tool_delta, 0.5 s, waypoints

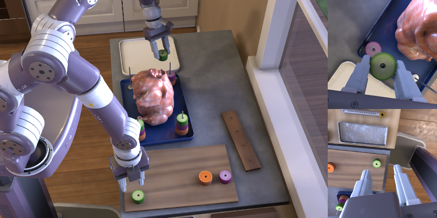R -90 1061 642, 1 100 0, -92 0 -39, 40. L -7 1215 1347, 21 93 -31, -83 0 -56, 42. Base. Camera 2195, 0 76 65, 100 0 0

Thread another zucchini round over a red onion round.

R501499500499499500500 L511478536500499500498 B500501500
